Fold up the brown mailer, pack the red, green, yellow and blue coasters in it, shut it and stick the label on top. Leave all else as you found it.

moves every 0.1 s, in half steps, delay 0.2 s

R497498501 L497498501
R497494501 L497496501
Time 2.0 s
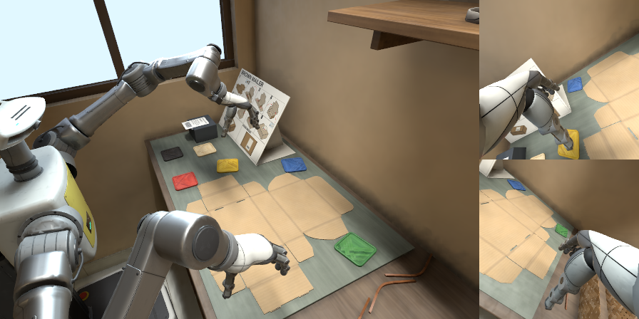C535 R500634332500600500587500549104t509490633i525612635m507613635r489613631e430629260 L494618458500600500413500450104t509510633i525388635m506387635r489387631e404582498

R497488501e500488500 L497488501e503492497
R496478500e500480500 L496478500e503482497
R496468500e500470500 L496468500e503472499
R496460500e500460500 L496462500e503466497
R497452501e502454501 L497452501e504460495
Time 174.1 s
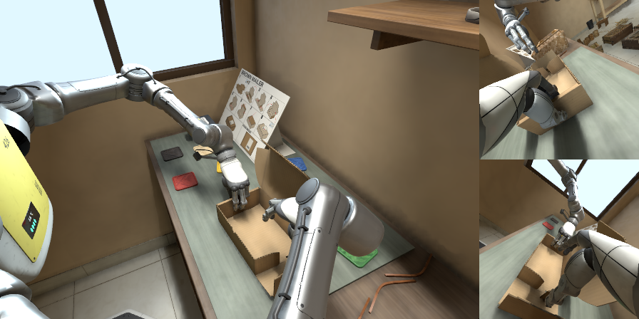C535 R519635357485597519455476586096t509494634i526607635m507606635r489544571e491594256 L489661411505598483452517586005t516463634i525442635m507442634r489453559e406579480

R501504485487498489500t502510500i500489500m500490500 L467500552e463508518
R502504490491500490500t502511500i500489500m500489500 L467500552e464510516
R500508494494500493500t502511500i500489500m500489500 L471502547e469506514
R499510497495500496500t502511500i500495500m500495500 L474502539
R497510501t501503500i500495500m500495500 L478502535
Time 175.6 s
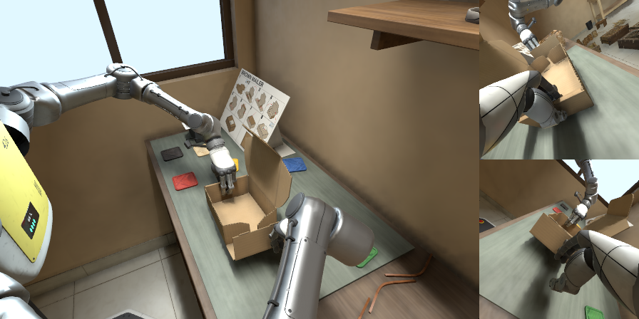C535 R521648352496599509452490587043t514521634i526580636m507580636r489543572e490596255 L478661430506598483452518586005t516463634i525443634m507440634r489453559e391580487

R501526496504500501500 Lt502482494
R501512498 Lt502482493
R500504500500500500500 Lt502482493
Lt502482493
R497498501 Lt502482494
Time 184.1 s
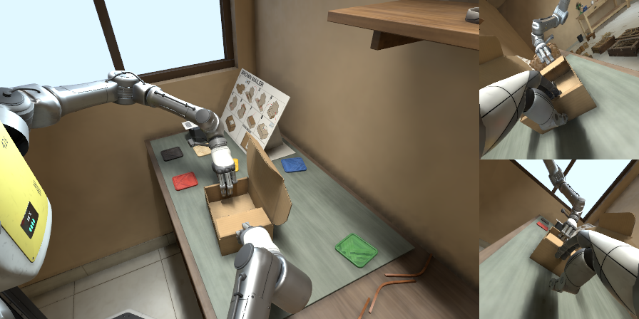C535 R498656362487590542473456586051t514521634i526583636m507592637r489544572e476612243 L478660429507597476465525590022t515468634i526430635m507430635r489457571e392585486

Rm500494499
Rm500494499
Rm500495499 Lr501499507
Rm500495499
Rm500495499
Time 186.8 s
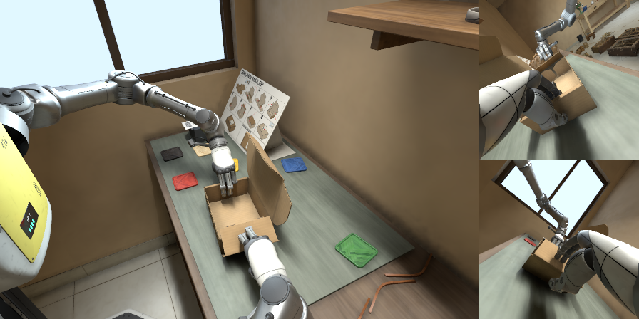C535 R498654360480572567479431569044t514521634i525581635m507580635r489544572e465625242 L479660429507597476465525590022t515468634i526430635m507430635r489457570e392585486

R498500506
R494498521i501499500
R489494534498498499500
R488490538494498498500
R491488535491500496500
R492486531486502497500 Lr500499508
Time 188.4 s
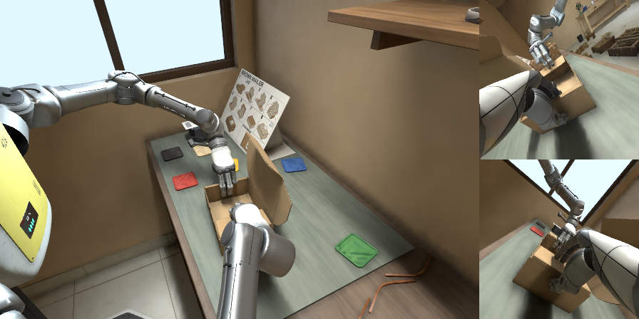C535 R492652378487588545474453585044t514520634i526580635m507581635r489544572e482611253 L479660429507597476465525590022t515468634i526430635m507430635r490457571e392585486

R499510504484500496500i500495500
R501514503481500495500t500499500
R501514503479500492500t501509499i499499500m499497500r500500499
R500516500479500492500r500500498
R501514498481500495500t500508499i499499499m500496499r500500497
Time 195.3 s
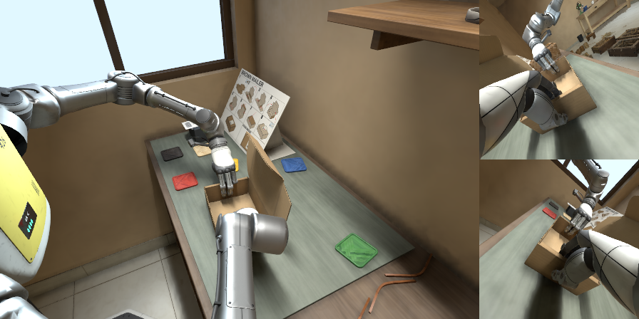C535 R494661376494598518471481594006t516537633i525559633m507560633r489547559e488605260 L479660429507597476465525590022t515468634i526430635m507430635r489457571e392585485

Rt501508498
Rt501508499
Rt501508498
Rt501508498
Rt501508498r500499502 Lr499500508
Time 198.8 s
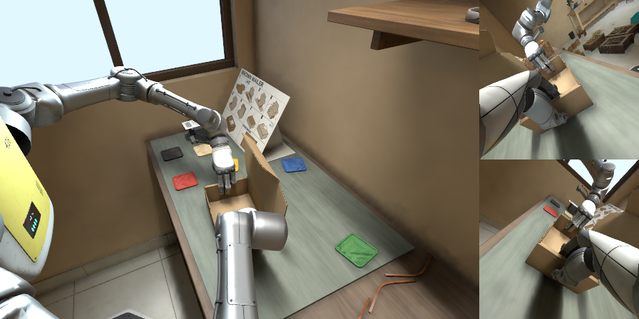C535 R494661376494599514471485594006t517539634i525561635m507561634r489547560e489604260 L477660430503599483470517594011t516466634i526439636m507439636r489457571e394582485

R485498484499490502500t501513496 L462502477502488501500t501487496i499507497m499506496r500500497
R487500482499488502500t501513496 L462502477500488500500t501489497m500506497r500500497e481480510
R487502484499488502500t501513496i498492497 L462502477500488500500t500489497i499507498m500507497r500500497e482486508
R490504488500490500500t501513496 L467506479500490500500t500490497r500500497e485488507
R491504490500492500500t501513496 L474506484500492500500t500490497r500500497
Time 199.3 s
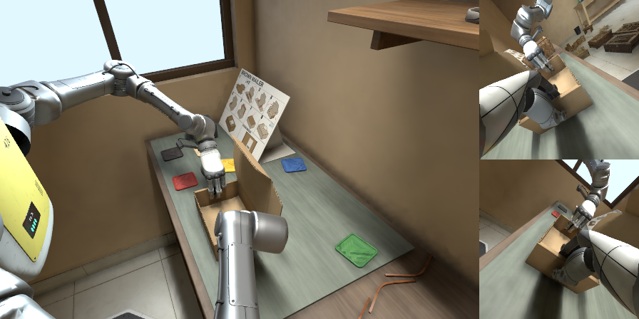C535 R490660372491599513462485591005t517539634i525560635m507561634r489547561e489602259 L468660424503599484461516591005t517461633i526440635m507440635r489456567e388577488

Rt501513496i499492497 Lt500490497r500499497
Rt501512496 Lt500490497r500499497
R499504497t501512496m499494497 Lt500490497r500499497
Rt501513496 Lt500490497
Rt501508498i499495499m499497499 Lt500494498i499504498m500504498
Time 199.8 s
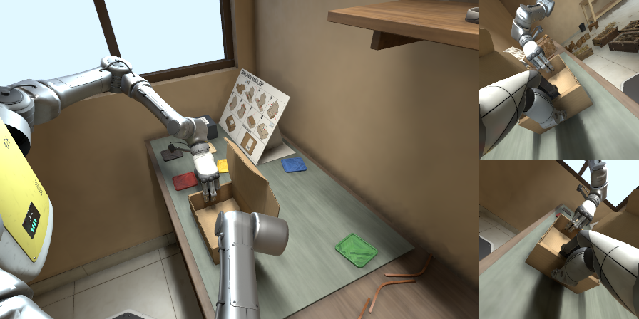C535 R489661371491599513457485589005t517539634i525560635m507560634r489547560e489602258 L465660422504599485457516589005t517461633i526441635m507440635r489455563e386574490

Rt500501500i500499500m500499500 Lt500499500i500501500m500501500r500500501
Rt500499500i500501500m501501500 Lt500501500i500499500m500499500
hold
Rt500499500i500501500m500501500 Lt500501500i500499500m500499500
Ri500501500m500501500 Lt500501500i500499500m500499500
Rt499496500i500504500m500504500 Lt499504500i500496500m500496500r500500501
Rt499493499i500509499m500508500r500500503 Lt499509501i500490500m500490500r500501505
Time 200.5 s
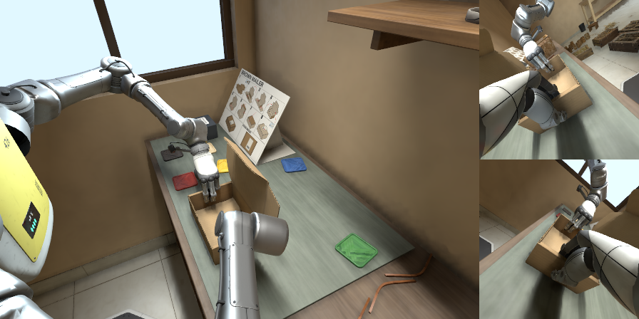C535 R489661371491599513457485589009t516537635i526562636m507562634r489547560e489602258 L465661422504599485457516589009t516463633i526438636m507438635r489455562e386575489

Rt498490500i500511500m500511501r500497508 Lt498512501i500487500m500488500r500502506
Rt498489500i500512500m500512501r500495509 Lt498513500i500487500m500487500r500501506
Rt498489500i500512501m500512501r500498510 Lt498512500i500488500m500488500r500501506
Rt498489500i500511500m499512500r500500509 Lt498512500i500489500m500489500r500500507
Rt498489500i500511500m499512500r500501510 Lt498512500i500489500m500489500r500500507
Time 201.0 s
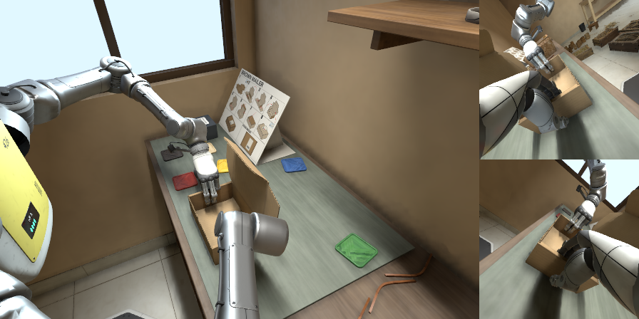C535 R489660370492599513458484589034t514525634i526575635m507575635r489542566e489602258 L465660422505599485457516589037t514477634i526424636m507424635r489457567e386575490

Rt498489500i500511500m500511500r500501508 Lt498512500i500489500m500489500r499499508
Rt498489500i500511500m500511500 Lt498511500i500489500m500489500r499499507
R497510501497500503500t498489499i500511500m500511500r500502506 Lt498511500i500489500m500489500r499498507
Rt498489500i500511500m500511500 L499508497t498511500i500489500m500489500r500498505
Rt498489500i500511500m500511500r499502505 Lt498511500i500489500m500489500
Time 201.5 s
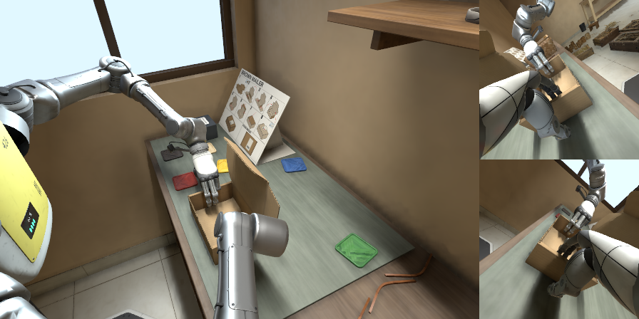C535 R489660370492599514458484589069t512509634i526593636m507594635r490542572e489602257 L465660422505599485457516589073t511495634i526406636m507406635r489458572e385574490

Rt499492500i500508500m500508500
Lt500502500
R497510503r500502504 Lt500498500r500499503
hold
Rr500503504
Rr500503503 Lr500499503
R497504503 L499502497
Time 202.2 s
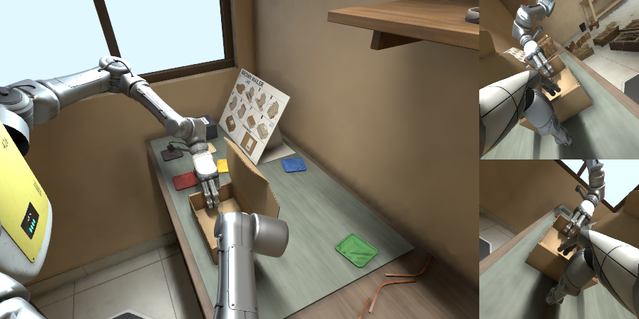C535 R489660370492599514458484589095t510496634i526607636m507607635r489543572e489602257 L465660422505599485457516589095t510505634i526393636m507393635r489457572e385574490

R497486503 L499486497r500499502
R497462501 L498462499
R498430495r500499499e514456497 L495434502r500500499
R499412487r500498497e514444490 L490418505r500501498
R503410480498504499500 L485416511r500501497
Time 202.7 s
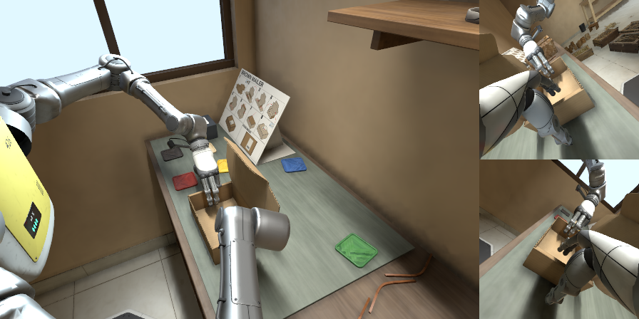C535 R489655371491599513458485589095t510496634i526607636m507607635r489545575e490600257 L465655422504599485457516589095t510505634i526393636m507393635r489456574e385572490

R514424473498508499500r500499498 L479428522502502501500
R526444465498516499500 L470448538504504501500r500500499
R536466456496524500500 L461472551506504502500
R545488451494532500500 L452496563507504503500e455480506
R550500446494536498500 L446512574509506504500
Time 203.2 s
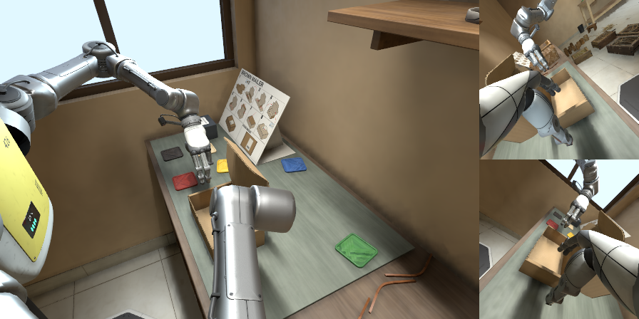C535 R493636364493599512466486593095t510496634i526607636m507607635r489543572e491586250 L459637429504599487458514590095t510505634i526393636m507393635r489457571e376561492

R553506445495538496500 L443520577511506504500
R554504448493538495500 L444528573511506504500
R556504449493538497500 L449536566510504502500
R556506453494536498500 L456546558508504501500
R557506464495538496500 L461558547
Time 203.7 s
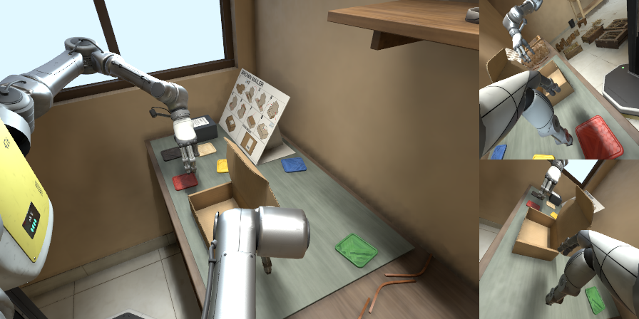C535 R508635350498600508499492600095t510496634i526607636m507607635r489543572e485581238 L445641448502600495462505592095t510505634i526393636m507393635r489457571e361558494

R556504476495538496500 L470554534e497516501
R559504492496538499500 L483530517
R561504502498538499500
R561504508499538497500
R560504510499538497500
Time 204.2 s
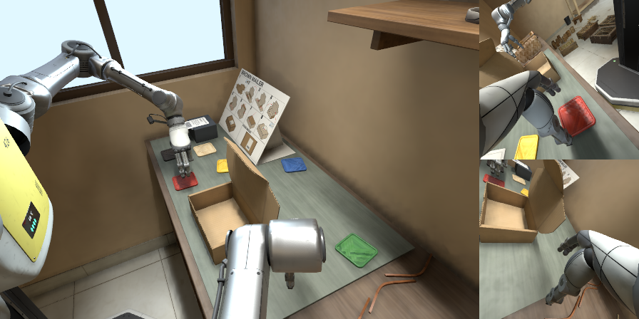C535 R524637343501600504533496594095t510496634i526607636m507607635r489543572e482581235 L438653457501600498464503593095t510505634i526393636m507393635r489457571e356560494

R560502512501538498500
R561502513501538498500
R563504515498538499500
R562504522498536499500e525522557
R564508533498530499500e528520566
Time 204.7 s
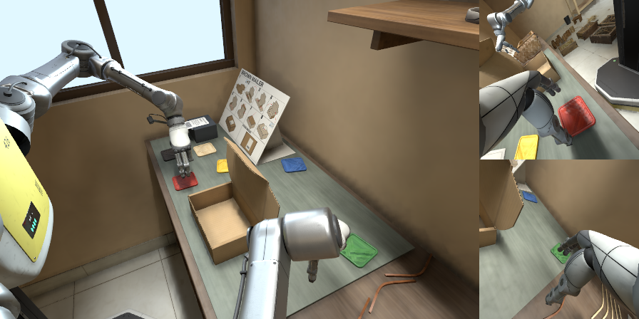C535 R541638345502600503563497577095t510496634i526607636m507607635r489543572e486588242 L438652457501600498464502593095t510505634i526393636m507393635r489457571e356560494

R568508547499524497500
R568512562498518499500
R567516571498514499500
R565524572499510497500
R559536565499508497500
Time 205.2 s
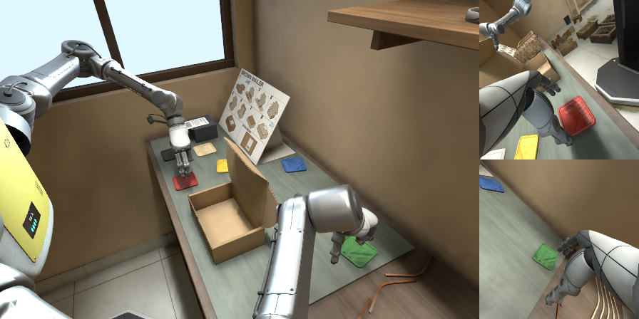C535 R559642357500600501580499560095t510496634i526607636m507607635r489543572e493594261 L438652457501600498464502593095t510505634i526393636m507393635r489457571e356560494

R550550553 L499498497
R537550538
R517530517
hold
hold
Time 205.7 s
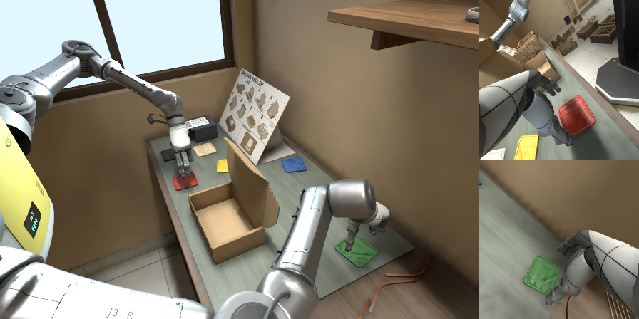C535 R573653370500600500583500556095t510496634i526607636m507607635r489543572e497599285 L438653457501600498464502593095t510505634i526393636m507393635r489457571e356560494

R498498499
hold
R500498500500502500500 L499508497t499503500i500496500m500496500
R498498499 L498526495t499504500
L497542492500498500500
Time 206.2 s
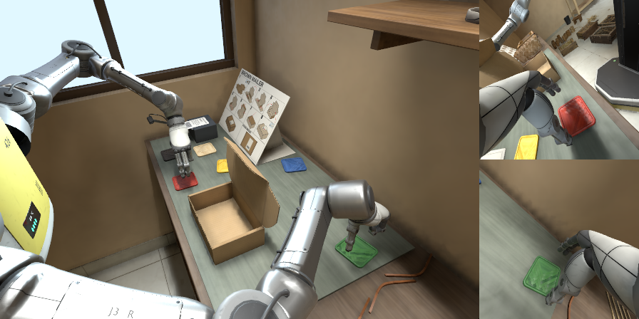C535 R573653371501600500583499556095t510496634i526607636m507607635r489543572e496599286 L438653457501600498464502593096t510505634i526393636m507393635r489457571e356560494

L495544492
L497536492
L498530495
L499526497
L499526497
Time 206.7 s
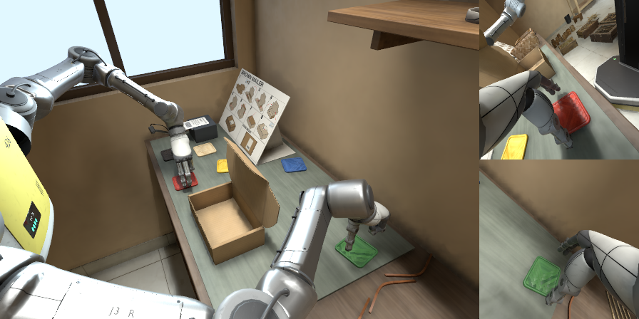C535 R573653371501600500583499556095t510496634i526607636m507607635r489543572e496599286 L438663456501600498463503593103t509509633i526389635m507390635r489457571e358566494

L499520497
L499510497
hold
Lt500499500m499500500
L498502499
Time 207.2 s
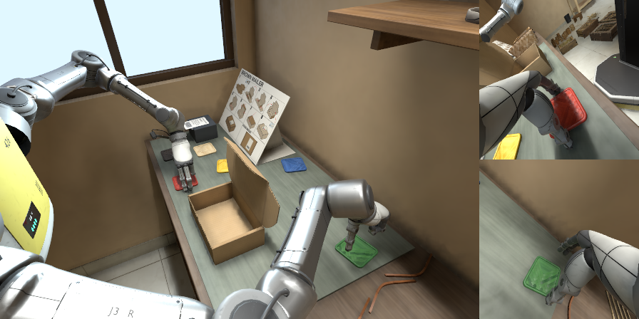C535 R573653371501600500583499556095t510496634i526607636m507607635r489543572e496599286 L438668456501600498463503593103t509509633i526389635m507390635r489457571e359569494

Lt501496500i499503500m499503500
Lt501493500i499506500m500507500
Lt502490501i500509500m500511501
Lt502486502i500509500m500513501
Lt501491501i500504500m500506501
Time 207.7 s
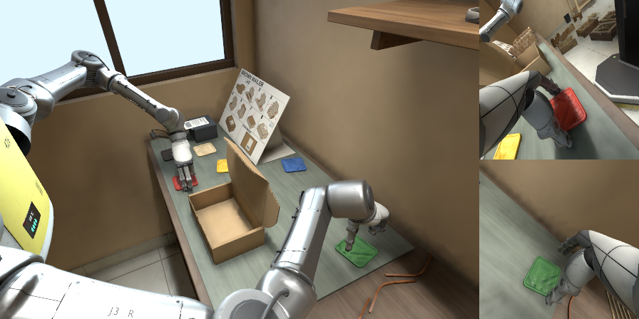C535 R573653371501600500583499556095t510496634i526607636m507607635r489543572e496599286 L438668456501600498463502593099t509508633i525394636m507391635r489457571e359569494

Lt501492501i500504500m500505500
Li500503500m500505500
Lt501492501
Lt500497501i500499500m500505500
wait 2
Lt500495501i500501500m500501500
Lt500490501i500504500m500503500r500500498
Lt501486501i500506500m500505500r500500497
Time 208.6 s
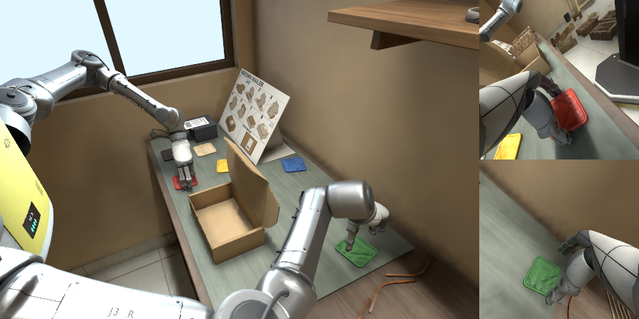C535 R573653371501600500583499556095t510496634i526607636m507607635r489543572e496599286 L438667456501600498463502593088t510504634i526401636m507399635r489457571e359569494

Lt501485501m499506500r500500497
Lt501485501i499505500r500500497
Lt501484501i499506500m500505500r500500497
Lt501484501r500500497
Lt501484501r500500497
Lt501484501r500499497
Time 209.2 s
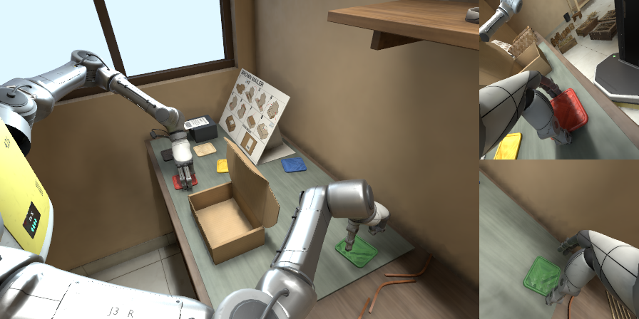C535 R573653371501600500583499556095t510496634i526607636m507607635r489543572e496599286 L438667456501600499463502593085t510503633i526403635m507401635r489457567e359569494

Lt501484501r500499497
Lt501484501m500505500r500499497
L498500495t500484501r500499498
L498490495t500484501
L500468496t500484501i500507500r500498499
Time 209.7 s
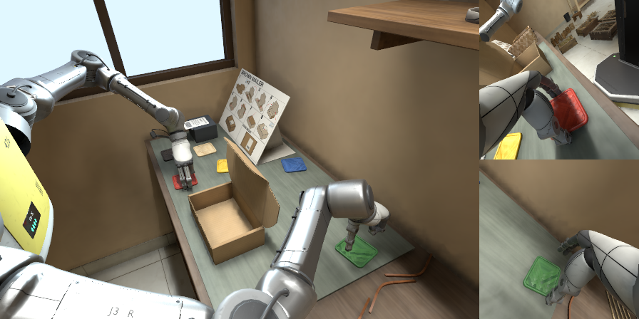C535 R573653371501600500583499556095t510496634i526607636m507607635r489543572e496599286 L438667456501600499463502593084t510503633i526403635m507401635r489456562e359569494

L500432496t500485501e492460499
L504408491500498500500t500485501
L513412477501498498500t500485501i499508501
L526428461501498498500t500485501
L541448443501498496500t500485501
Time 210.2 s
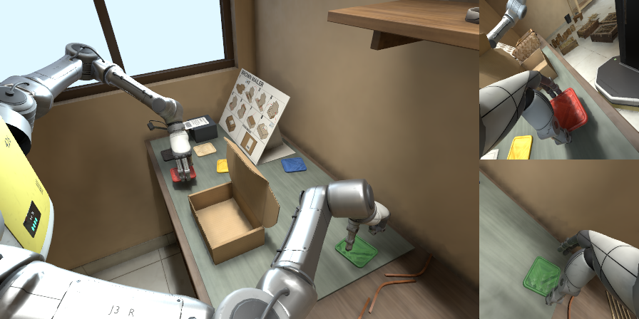C535 R573653371501600500583499556095t510496634i526607636m507607635r489543572e496599286 L438656455501600498462502593083t510501633i526402635m507401635r489453560e356561494

L553462428502496494500t500485501
L557474419502496494500t500485501e563502496
L557480413503496493500t500485501
L556486410t500485501
L555494407502498494500t500485501
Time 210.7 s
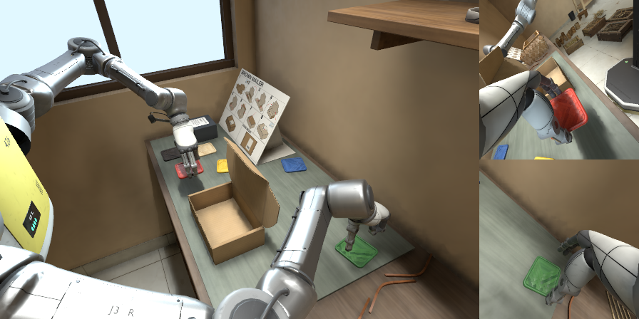C535 R573653371501600500583499556095t510496634i526607636m507607635r489543572e496599286 L450643440505600500460502592083t510501633i526402635m507401635r489453560e365558494

L553500407502498494500t500485501
Re503500510 L551504406500500494500t500485501e586532477
Re502498507 L551508406500500494500t500485501e588536472
L551508406500500494500t499485501
L551506406500500494500t499485501
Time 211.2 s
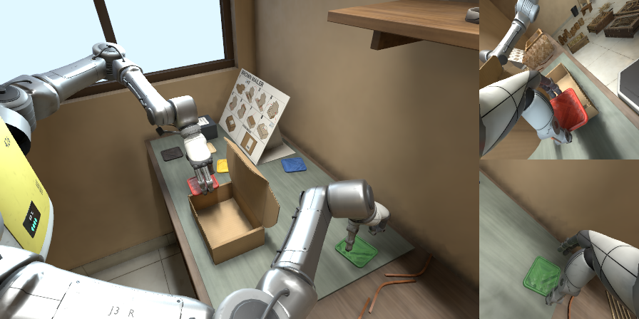C535 R573653371501600500583499556095t510496634i526607636m507607635r489543572e496599286 L464641417508600502458501591083t510501633i526402635m507401635r489453560e386564490

L543506420t499486501
L523504455501500496500t499486501
Lt499486501
Lt499485501
Lt499485501
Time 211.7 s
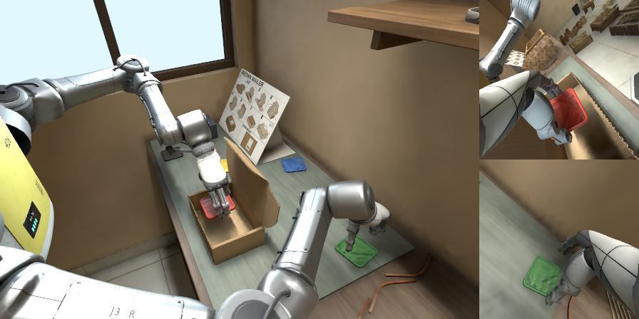C535 R573653371501600500583499556095t510496634i526607636m507607635r489543572e496599286 L477643396511599503458501591083t510501634i526402636m507401635r489453560e404572481

Lt499486501
Lt499486501
Lt499486501
L496498500t499485501
Lt499485501
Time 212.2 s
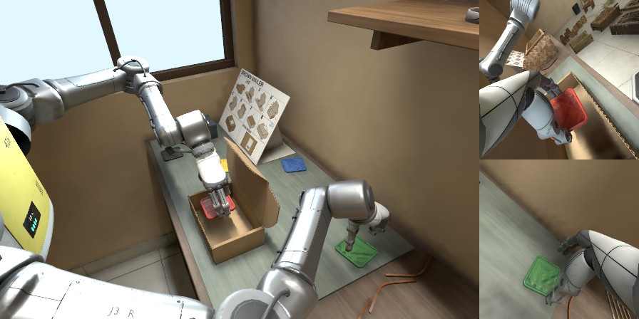C535 R573653371501600500583499556095t510496634i526607636m507607635r489543572e496599286 L476643396512599503459502591083t510501634i526402636m507401635r489453560e404573482

Lt499485501
Lt499486501
L498502499t499486501
L498524499499500502500t499486501
L498554499498500506500t499485501
